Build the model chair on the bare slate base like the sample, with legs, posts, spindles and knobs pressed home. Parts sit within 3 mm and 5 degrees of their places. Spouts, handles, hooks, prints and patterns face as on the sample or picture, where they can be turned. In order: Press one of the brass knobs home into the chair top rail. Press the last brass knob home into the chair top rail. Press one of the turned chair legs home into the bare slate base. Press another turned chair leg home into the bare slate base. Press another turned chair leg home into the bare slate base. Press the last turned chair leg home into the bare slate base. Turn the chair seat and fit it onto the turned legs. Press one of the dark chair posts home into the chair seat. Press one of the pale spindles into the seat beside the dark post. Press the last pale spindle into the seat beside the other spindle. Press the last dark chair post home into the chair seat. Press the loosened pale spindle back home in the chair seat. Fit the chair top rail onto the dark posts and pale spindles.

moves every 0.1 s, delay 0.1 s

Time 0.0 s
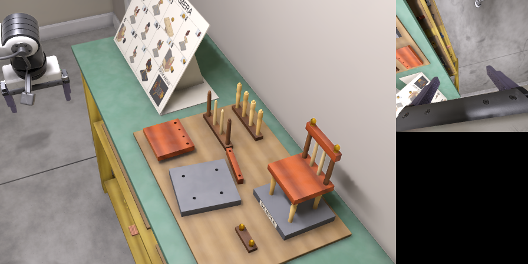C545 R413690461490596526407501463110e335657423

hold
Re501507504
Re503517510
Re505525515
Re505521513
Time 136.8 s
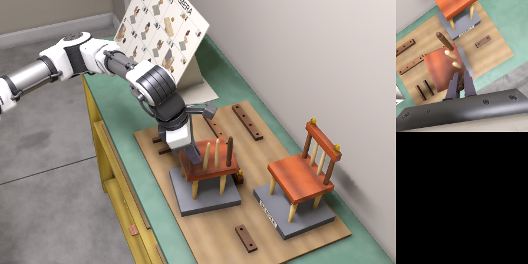C545 R504712441536593503509500400010e428686505

hold
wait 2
R500502500
R501503501
R501504501
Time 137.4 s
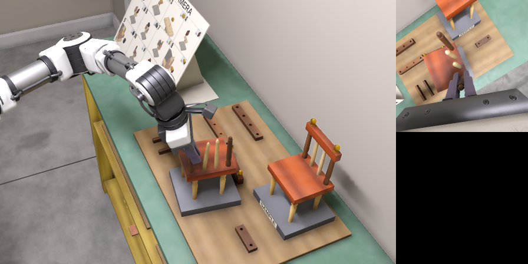C545 R504712441536593503509500400010e428686505

R502506501501500500500
R502508501
R502510501
hold
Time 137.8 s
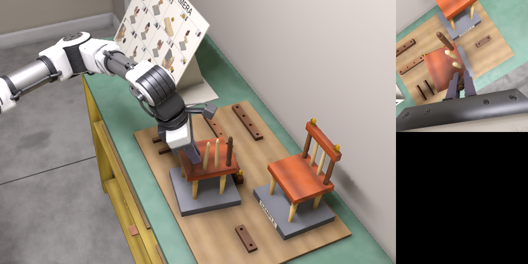C545 R504712441536593503509500400010e428686505

hold
R503511501
R504513501501500500500
R504514501
R504516501
R504517501
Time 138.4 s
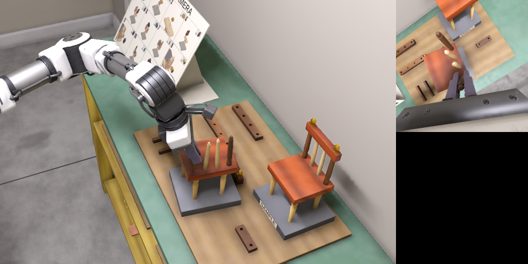C545 R505713441537593503509500400010e428686505

R504519501
hold
hold
hold
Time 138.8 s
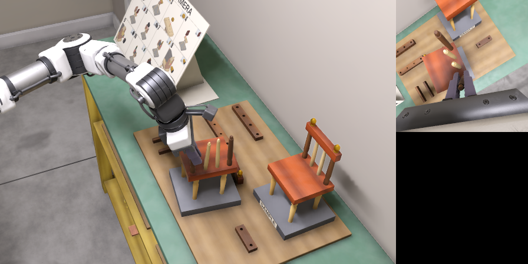C545 R505714441537593504509500400011e428687505

hold
R501512501
R500510501e499500503
R500507500
R499505500499500502500
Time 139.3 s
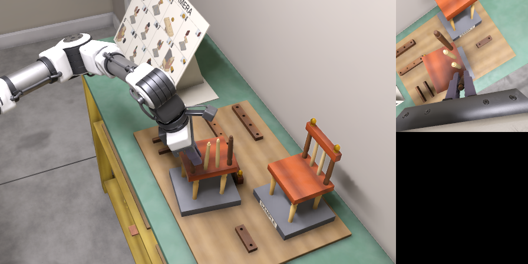C545 R505714441537593504508501400010e428686505

R498503500
R498502500
R498501500
R498501500
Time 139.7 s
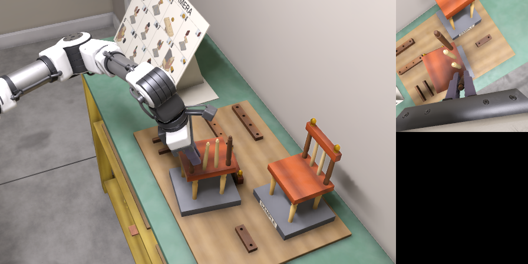C545 R504714441536593503508500400011e427686505

hold
hold
hold
R500500499
R501500499500500500510
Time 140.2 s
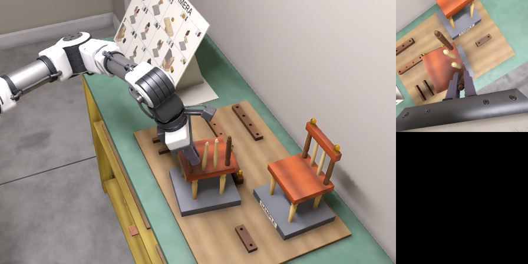C545 R504714441536593503508500400011e427686505

R501500499500500499507
hold
R500500500500500500500
hold
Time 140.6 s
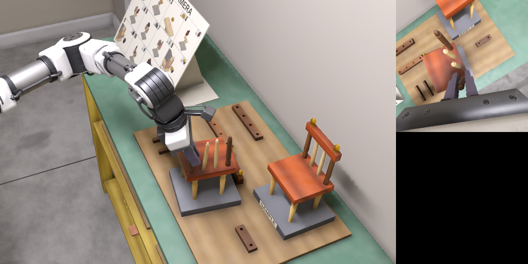C545 R504714441537593503508500400017e427686505

hold
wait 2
R500500500500497502507
R499500500500494504500
R500501501499492506500
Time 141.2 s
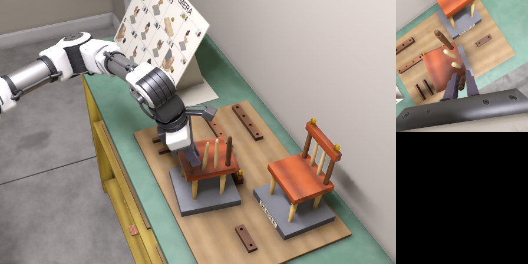C545 R504714441535594504511500401018e428686505

R501501501499492507500
R503501502499492507500
R506501502499492506500e506487493
R508502503499493505500e505482494
